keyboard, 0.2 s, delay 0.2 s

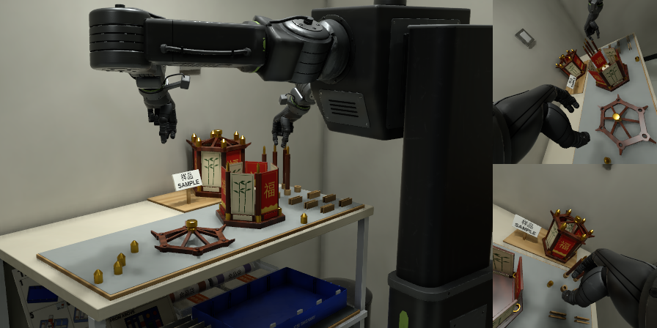R 96 305 1647, -12 99 -6, -47 0 88, 15, tips 13 20 105, 12 59 105, 6 36 62, -8 34 55, -18 33 50. L -182 223 1292, 0 100 0, -9 1 -100, 43, tips 12 -11 104, 20 -67 105, 6 -67 105, -8 -34 55, -18 -33 50. Base. Camera 507, 0 22 98, 100 0 0

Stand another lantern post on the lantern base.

R> d12 f1 w36 q2 L> x1
